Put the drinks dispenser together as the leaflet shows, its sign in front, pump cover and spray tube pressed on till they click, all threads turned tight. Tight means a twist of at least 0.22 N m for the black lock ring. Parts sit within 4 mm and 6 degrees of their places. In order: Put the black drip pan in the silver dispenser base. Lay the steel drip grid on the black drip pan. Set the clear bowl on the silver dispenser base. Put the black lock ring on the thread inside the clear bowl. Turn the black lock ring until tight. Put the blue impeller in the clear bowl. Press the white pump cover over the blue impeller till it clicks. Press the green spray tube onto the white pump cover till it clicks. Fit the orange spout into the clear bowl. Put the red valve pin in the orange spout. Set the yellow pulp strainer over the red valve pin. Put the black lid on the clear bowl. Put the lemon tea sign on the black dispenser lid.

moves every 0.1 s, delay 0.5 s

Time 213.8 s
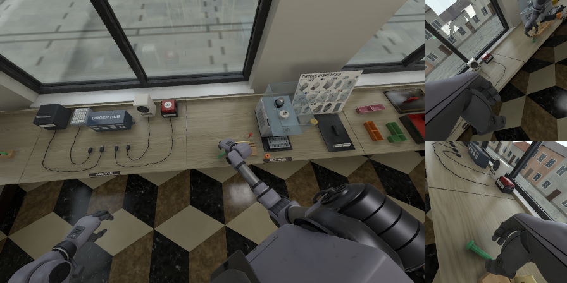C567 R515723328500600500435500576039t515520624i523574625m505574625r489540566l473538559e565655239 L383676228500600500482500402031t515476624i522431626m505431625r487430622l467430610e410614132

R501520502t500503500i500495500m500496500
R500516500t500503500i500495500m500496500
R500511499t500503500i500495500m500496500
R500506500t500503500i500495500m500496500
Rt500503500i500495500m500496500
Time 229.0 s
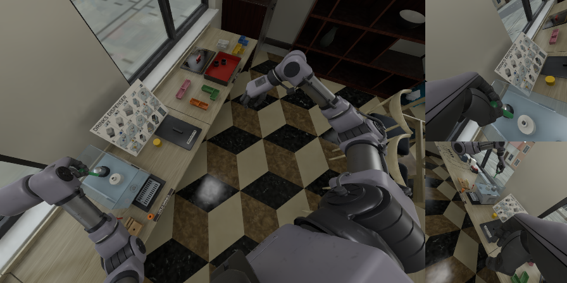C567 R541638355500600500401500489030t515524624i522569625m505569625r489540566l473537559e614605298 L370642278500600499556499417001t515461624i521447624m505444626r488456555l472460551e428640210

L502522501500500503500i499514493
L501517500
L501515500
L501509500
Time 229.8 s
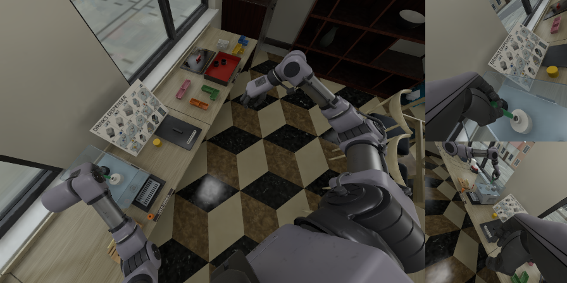C567 R541638355500600500401500489030t515524624i522569625m505569625r489540566l473537559e614605298 L371663278491600499556504417001t515461624i521447624m505444626r488456555l472460551e439647205

L500501500500501501500
L500503500501501502500
L501504499501500503500
L502504498501500503500
L501504499501500503500
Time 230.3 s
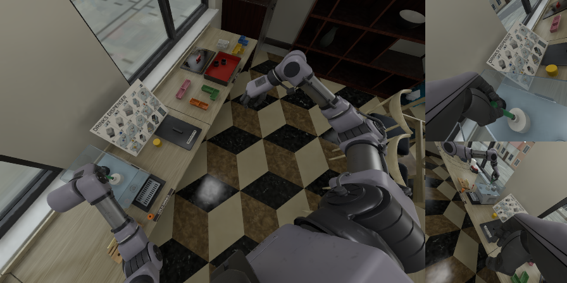C567 R541638355500600500401500489030t515524624i522569625m505569625r489540566l473537559e614605298 L371665278491600499556504417001t515461624i521447624m505444626r488456555l472460551e440647204

L500505500
L500506500
L500506500
L500506500
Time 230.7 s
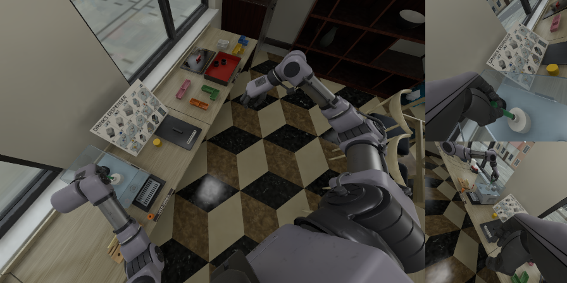C567 R541638355500600500401500489030t515524624i522569625m505569625r489540566l473537559e614605298 L372667278488599500555507417001t515461624i521447624m505444626r488456555l472460551e442648203

L500506500
L500506500
L500506500
L500504500t503469485i499513495m500522486
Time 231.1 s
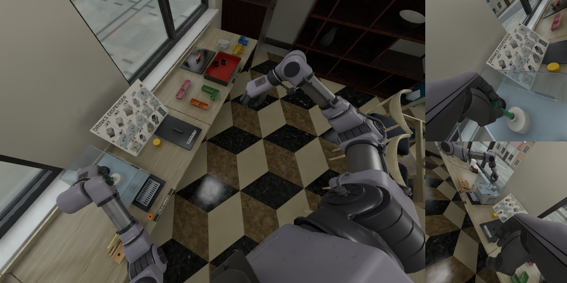C567 R541638355500600500401500489030t515524624i522569625m505569625r489540566l473537559e614605298 L372669278486599501555509417001t515461624i521447624m505444626r488456555l472460551e443649202

L500500500t503468484i499513494m500523485
Lt504465482i499515493m500524484
hold
hold
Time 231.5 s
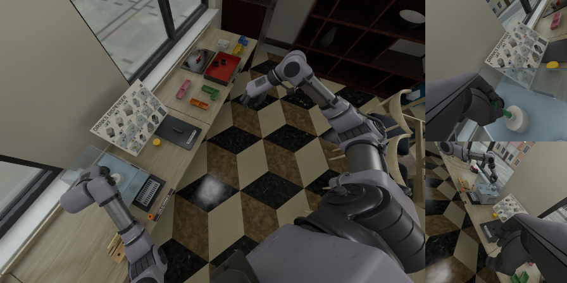C567 R541638355500600500401500489030t515524624i522569625m505569625r489540566l473537559e614605298 L372671278486599501555508417001t515461624i521447624m505444626r488456555l472460551e444649202

hold
hold
Lt503467483
L500501500t503470485i499513494m500523485
L500502500
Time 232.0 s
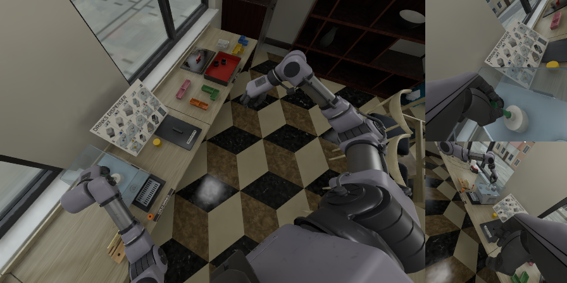C567 R541638355500600500401500489030t515524624i522569625m505569625r489540566l473537559e614605298 L372672278486599501555508417000t515461624i521448624m505444625r488456555l472460551e444649202

L500504499
L501506498t503466482i499515493m500524484
L502508498t504462479i499517492m500526482
L502510498t505459475i498519490m500528480
L503512497t506458475
L504513496
L504515496t507457472i498521489m500524486
L504517496
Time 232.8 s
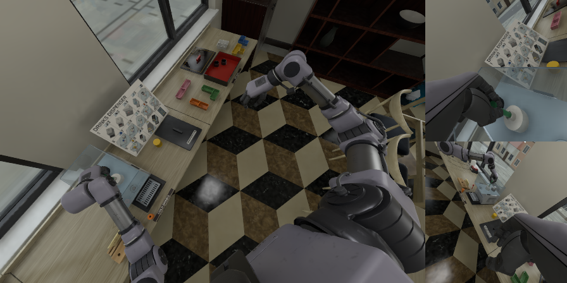C567 R541638355500600500401500489030t515524624i522569625m505569625r489540566l473537559e614605298 L372672278486599501555509417000t515461624i521448624m505444625r488456555l472460551e444650201

L504516496
L501501499500500500500
hold
hold
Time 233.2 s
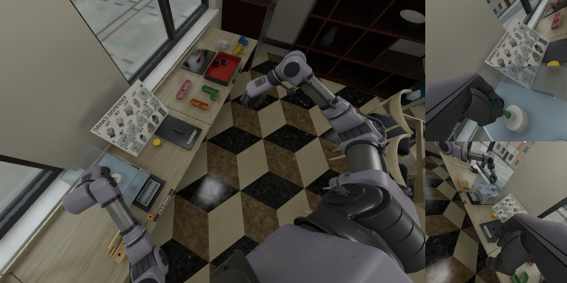C567 R541638355500600500401500489030t515524624i522569625m505569625r489540566l473537559e614605298 L372672278485599502555510417000t515461624i521448624m505444625r488456555l472460551e445650200

hold
hold
hold
hold
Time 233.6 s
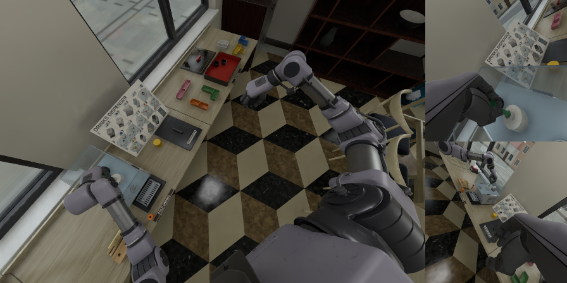C567 R541638355500600500401500489030t515524624i522569625m505569625r489540566l473537559e614605298 L372672277485599502555510417000t515459623i521448624m505443626r488456555l472460551e445650200

L500501499
hold
Lm500526484
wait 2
L500500500
L500499500
hold
Lt506463478i499517491m500523486
Lt505465480i499516492m500522487
Lt505466481m500522488
Lt504474488i499512495m500516492
L500500500t501491497i500504499m500506498
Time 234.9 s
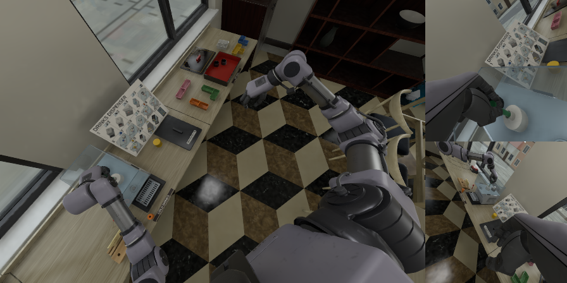C567 R541638355500600500401500489030t515524624i522569625m505569625r489540566l473537559e614605298 L372672278485599502555510417000t515460623i521447625m505443626r488456555l472460551e445650200

L500501500500500499500t500500499i500500499m500499500
Lt500500499i500500499
hold
Lt500499500i500499500m500500499
Lt500502500i500497500m500498499
Lt500507500i501492500m500494499r500501503l500501502
Lt500512501i501487501m500491499r500501505l500501504
L500500499t500512501i502483501m500490499r500501505l500501504
Lt500511501m500491500r500501505l500501505
Lt500511500i501490500m500491500r500501505l500501504
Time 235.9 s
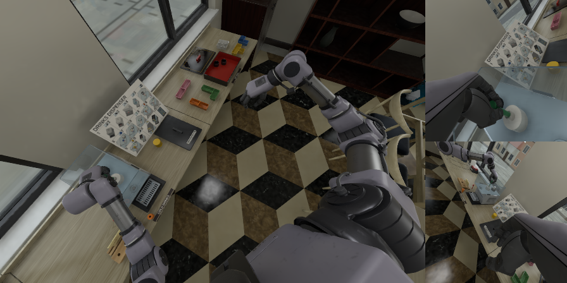C567 R541638355500600500401500489030t515524624i522569625m505569625r489540566l473537559e614605298 L372672278486599502555510417004t515462623i521446624m505440627r488456555l472460551e445650201

L500498501t500511500i501492500m500492500r500502504l500501504
L499485501r500501503
L497471504t500504500
L490460514r500500501
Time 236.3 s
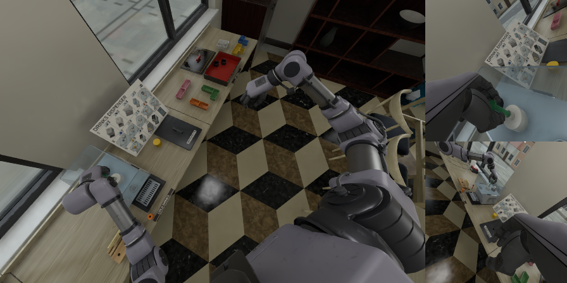C567 R541638355500600500401500489030t515524624i522569625m505569625r489540566l473537559e614605298 L372672277486599502555510417026t515473624i522433625m505431625r488458560l473461554e445650200

L484456523
L487462520
L496475507
L509493487
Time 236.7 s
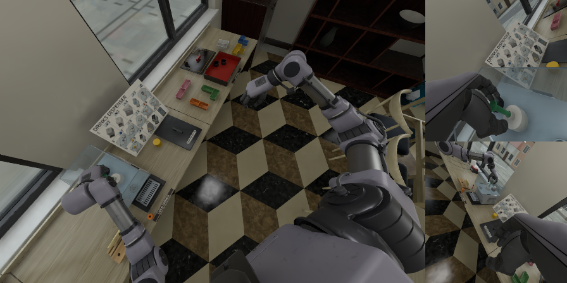C567 R542638355500600500401500489030t515524624i522569625m505569625r489540566l473537559e614605298 L372670277486599502555510417049t515485624i523421625m505421625r489460565l473462559e444650201

L518504474
L514507479
L505503492
hold
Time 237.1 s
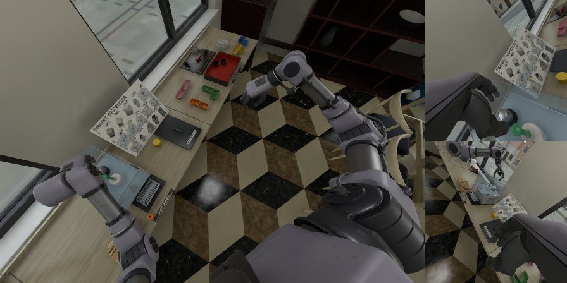C567 R541638355500600500401500489030t515524624i522569625m505569625r489540566l473537559e614605298 L367653285486599502555510417051t515486624i523420625m505420625r489460566l473462560e437643212

hold
L501500499
R500495500e500495500 L500495500e501495501
R500487500e500487500 L500487500e501486501
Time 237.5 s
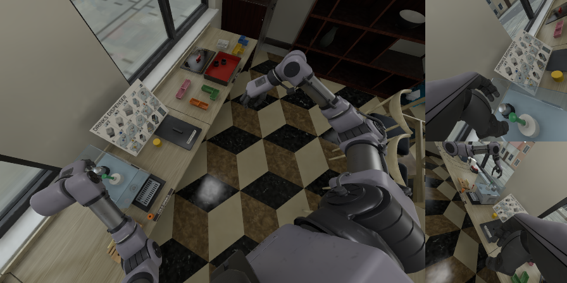C567 R542638355500600500401500489030t515524624i522569625m505569625r489540566l473537559e614605298 L372652277485599502555510417051t515486624i523420625m505420625r489460566l473462560e440647206

R500479500e500479500 L500479501e500479501
R500476500e500477500 L500476500e500477501
R500477500e500477500 L500477500e500478501
R500481500e500480500 L500481500e501479500
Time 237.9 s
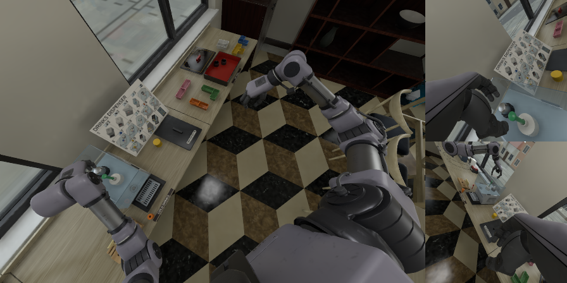C567 R542638355500600500401500489030t515524624i522569625m505569625r489540566l473537559e614605298 L372652277486599502555510417051t515486624i523420625m505420625r489460566l473462560e440647206

R500488500e499487499 L500488500e501485499
hold
hold
hold
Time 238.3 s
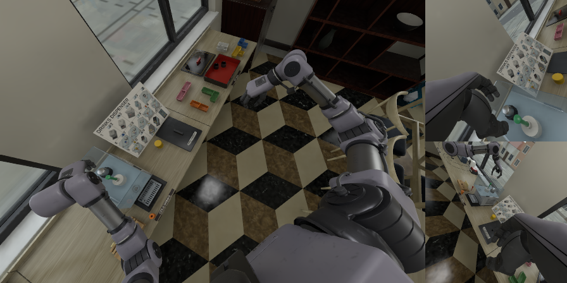C567 R541638355500600500401500489030t515524624i522569625m505569625r489540566l473537559e614605298 L372651277486599502555510417051t515486624i523420625m505420625r489460566l473462560e440647206

hold
hold
L511505486499507499500
L522512471498514498500
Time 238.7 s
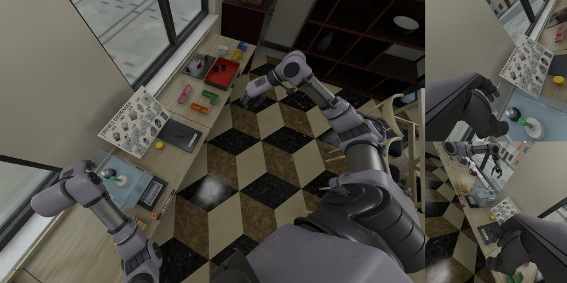C567 R541639355500600500401500489030t515524624i522569625m505569625r489540566l473537559e614606298 L372653277486599502555510417051t515486624i523420625m505420625r489460566l473462560e440647206

L530517460498518497500
L533518456498521496500
L535519453498523496500
L537520451498524495500
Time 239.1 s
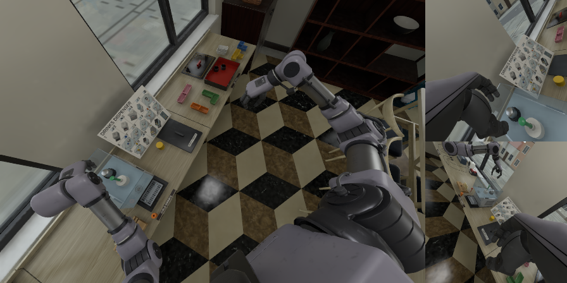C567 R541638355500600500401500489030t515524624i522569625m505569625r489540566l473537559e614605298 L373652277486599502554510416051t515486624i523420625m505420625r489460566l473462560e440647206

L537520453498523495500
L536521454498523495500
L534527457498521495500
L529535463498519495500
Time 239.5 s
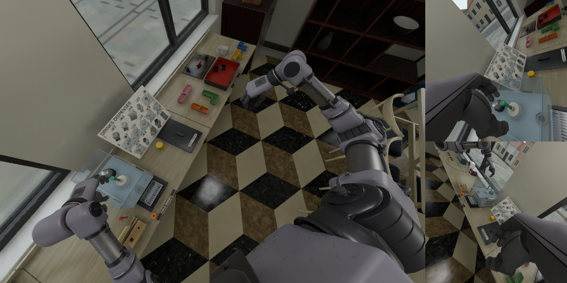C567 R541638355500600500401500489030t515524624i522569625m505569625r489540566l473537559e614605298 L386660260490599502529505404051t515486624i523420625m505420625r489460566l473462560e439651184

L520547476499513496500
L509556490
L504562498
L501564499
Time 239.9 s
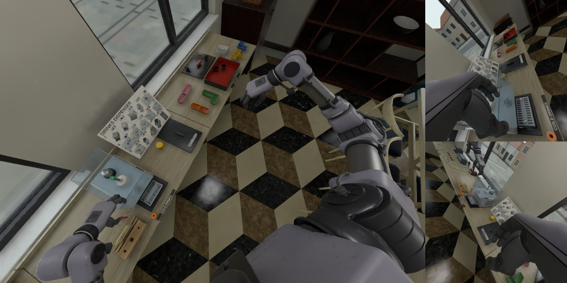C567 R541638355500600500401500489030t515524624i522569625m505569625r489540566l473537559e614605298 L401668240496600501496501400051t515486624i523420625m505420625r489460566l473462560e432641146

L499563499
L499561500500501501500
L500555501
L500548500
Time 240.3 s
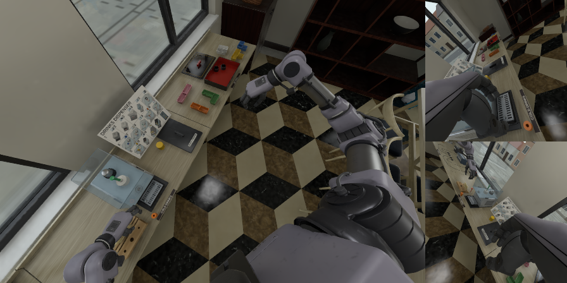C567 R541638355500600500401500489030t515524624i522569625m505569625r489540566l473537559e614605298 L408690231500600500481500402051t515486624i523420625m505420625r489460566l473462560e437637136

L500537499
L500526500
L500513500
L500504500
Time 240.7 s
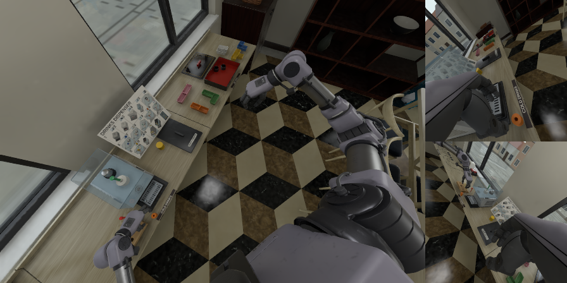C567 R541638355500600500401500489030t515524624i522569625m505569625r489540566l473537559e614605298 L408717231500600500480500402051t515486624i523420625m505420625r489460566l473462560e450647147

hold
hold
hold
hold
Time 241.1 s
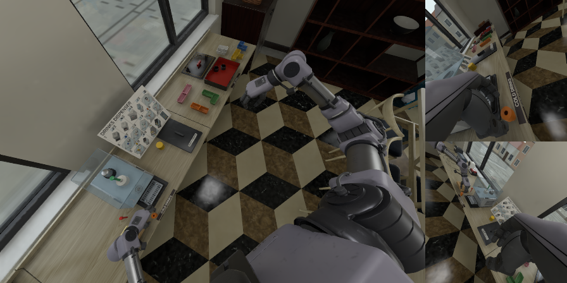C567 R541638355500600500401500489030t515524624i522569625m505569625r489540566l473537559e614605298 L408731231500600500480500402051t515486624i523420625m505420625r489460566l473462560e452650155

L499512500t500496500i500503500m500503500
L499522500499499500500t500495500i500505500m500505500
L500522501t500495500
L501516500t500496500i500504500m500505500
L500508499t500496500i500504500m500505500
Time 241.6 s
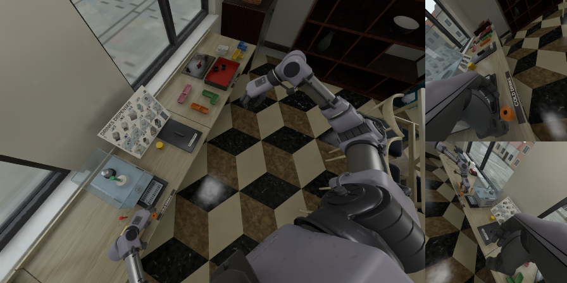C567 R541638355500600500401500489030t515524624i522569625m505569625r489540566l473537559e614605298 L408731231500600500480500402051t515486624i523420625m505420625r489460566l473462560e452651155

Lt500496500i500504500m500505500
L500500500t500496500i500504500m500505500
Lt500496500i500504500m500505500
Lt500496500i500504500m500505500
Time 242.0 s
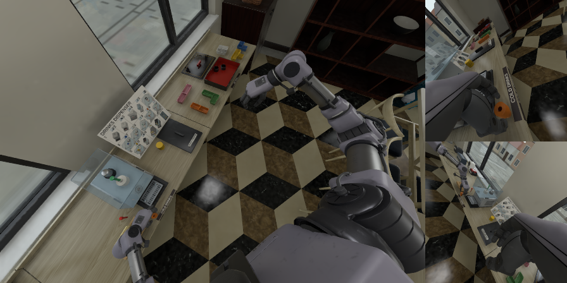C567 R541638355500600500401500489030t515524624i522569625m505569625r489540566l473537559e614605298 L408739231500600499481499402042t515482624i523425625m505425625r489460566l473462560e452652159

Lt500496500i500504500m500505500
Lt500496500i500504500m500505500
Lt500501500i500504500m500501500
Lt500497499i500501500m500501499
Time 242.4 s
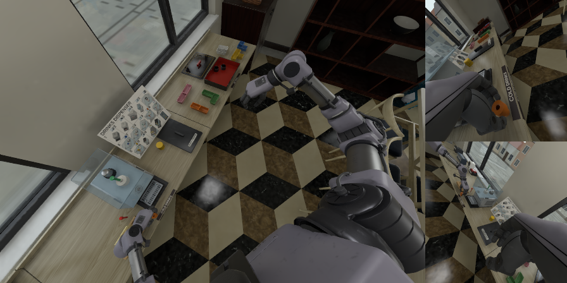C567 R541638355500600500401500489030t515524624i522569625m505569625r489540566l473537559e614605298 L408740231500600499481499402032t515477624i523429625m505431625r489460566l473462560e452652161

Lt501491498i500502499m500503498r500500499l500500499
Lt501485497i500503499m500506498r500500497l500500497
Lt501489498m500505499
L499498500i500505499r500500497
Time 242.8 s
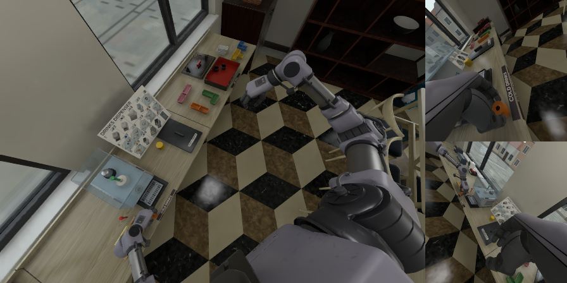C567 R541638355500600500401500489030t515524624i522569625m505569625r489540566l473537559e614605298 L408740231500600499481499402025t515474625i522434625m505436626r489460566l473462560e452652161

L500486500m500506498r500500497l500500498
L500472500l500500498
L500458499r500500497l500500498
L500449500t500489497i500506498m500507497l500500498
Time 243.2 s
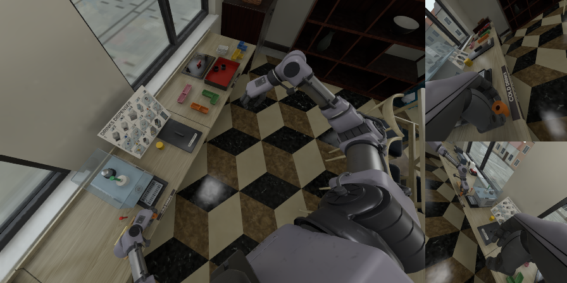C567 R541638355500600500401500489030t515524624i522569625m505569625r489540566l473537559e614605298 L408740231500600499481499402023t515472624i522433625m505436625r489460564l473462558e452652161

L500443500t501488496r500499497l500499498
L500442500500500500500t501487496i500507498r500499497l500499498
L500441500i500506499l500499498
L500442500r500499498
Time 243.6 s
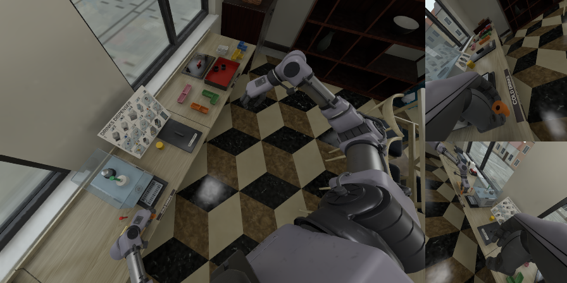C567 R541638355500600500401500489030t515524624i522569625m505569625r489540566l473537559e614605298 L408732231500600499481499402023t515473624i522434625m505436626r489460561l473462555e453651157

L500440500l500499499
L499441500
L499440501
L499441502
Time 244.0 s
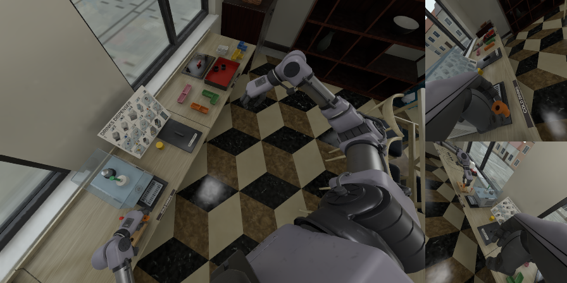C567 R541638355500600500401500489030t515524624i522569625m505569625r489540566l473537559e614605298 L408708231499600499481499402022t515473624i522434625m505436625r488459557l473461553e450647146

L498443507500502499500
L494450514500503499500
L488466526500504499500
L485485535499506499500
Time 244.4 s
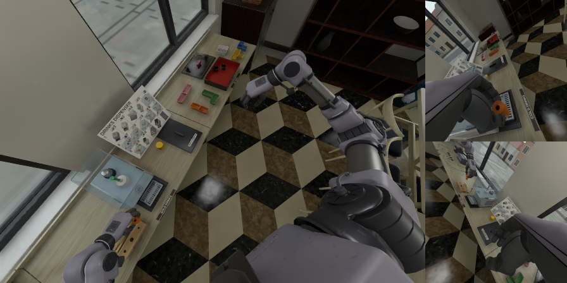C567 R541638355500600500401500489030t515524624i522569625m505569625r489540566l473537559e614605298 L408682231499600499481499402022t515472624i522434625m505436625r488458556l472460551e438637135

L485495543499508498500
L480498549499509499500
L478504552499510499500
L481516550499509499500
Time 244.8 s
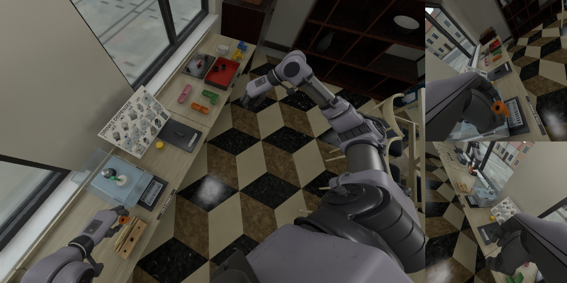C567 R541639355500600500401500489030t515524624i522569625m505569625r489540566l473537559e614605298 L406659235499600499479499402022t515472624i522434625m505436625r488458556l472460551e416619132

L486531537498507500500
L493547520
L498555506500501501500
L500557499
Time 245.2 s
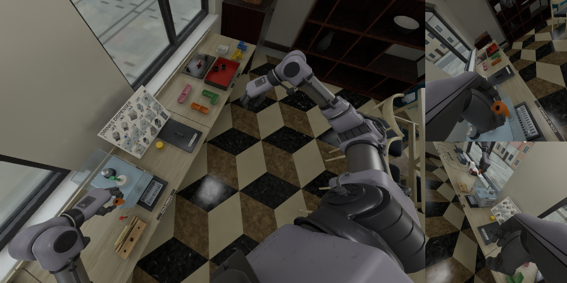C567 R541638355500600500401500489030t515524624i522569625m505569625r489540566l473537559e614605298 L398657254501600498467498405022t515472624i522434625m505436625r488458556l472460551e422641163

L500551499
L500539499
L500528499
L500521499
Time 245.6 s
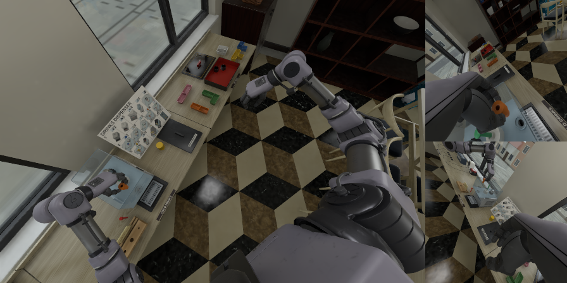C567 R541638355500600500401500489030t515524624i522569625m505569625r489540566l473537559e614605298 L393672267502600496459497409022t515472624i522434625m505436625r488458556l472460551e428646190

L500516499
L500508500
hold
hold
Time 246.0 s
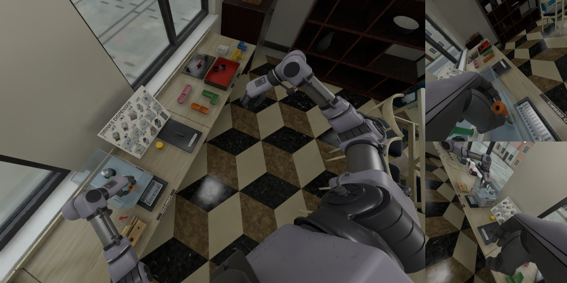C567 R541638355500600500401500489030t515524624i522569625m505569625r489540566l473537559e614605298 L393691267502600496459497409022t515472624i522434625m505436625r488458556l472460551e434648190

hold
hold
L500501499
L499502499
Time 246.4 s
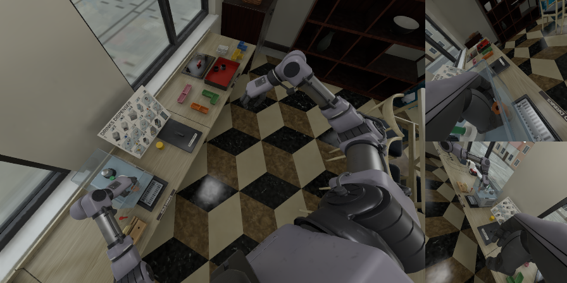C567 R541638355500600500401500489030t515524624i522569625m505569625r489540566l473537559e614605298 L393697267502600496459497409022t515472624i522434625m505436625r488458556l472460551e435649190

L499504500501500499500
L499504500
L499505500
L500505500
L500505500
L500505500
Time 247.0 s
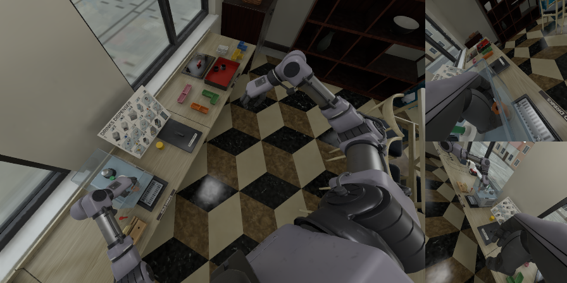C567 R541638355500600500401500489030t515524624i522569625m505569625r489540566l473537559e614605298 L393697267502600496459497409022t515472624i522434625m505436625r488458556l472460551e435649190

L500506500
L500505500
L500505500
L500505500
